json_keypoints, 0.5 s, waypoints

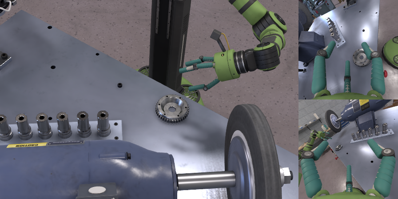R 409 -128 239, 54 84 -7, 84 -53 12, 102. L 428 382 178, 44 -79 -43, -88 -47 -4, 74. Camera 1310 812 1237, -54 -34 -77, -56 82 3
{"right": {"points": [344.3, -229.2, 247.6, 357.8, -96.2, 232.1, 460.2, -160.8, 246.3]}, "left": {"points": [374.8, 476.5, 229.7, 386.2, 359.8, 176.1, 469.3, 404.1, 180.3]}}

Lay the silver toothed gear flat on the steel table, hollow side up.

{"right": {"points": [344.2, -229.2, 247.7, 357.6, -96.2, 232.2, 460.1, -160.7, 246.4]}, "left": {"points": [394.5, 438.4, 204.3, 391.5, 350.9, 111.5, 470.9, 386.3, 116.4]}}
